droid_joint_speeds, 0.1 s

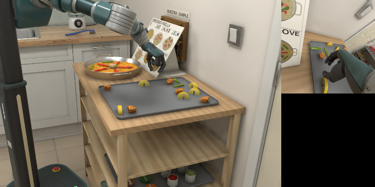R joints 51 70 -73 110 35 -87 110, 478 -379 82, 0 0 -100, 45 -89 0, 26, tips 15 26 124, 24 67 126, 7 67 125, -10 40 66, -21 39 59. Torso joints 804. Base. Camera -540 -1327 519, 64 66 -38, 72 -69 1

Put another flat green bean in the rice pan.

[0.08, -0.20, 0.11, -0.54, 0.16, -0.27, 0.13, 0.73, 0.000, 0.000, 0.000, 0.000, 0.000, 0.000, 0.000, 0.000, 0.000, 0.000, 0.000, 0.000, 0.000, 0.000, 0.000, 0.000, 0.000, 0.000, 0.00]
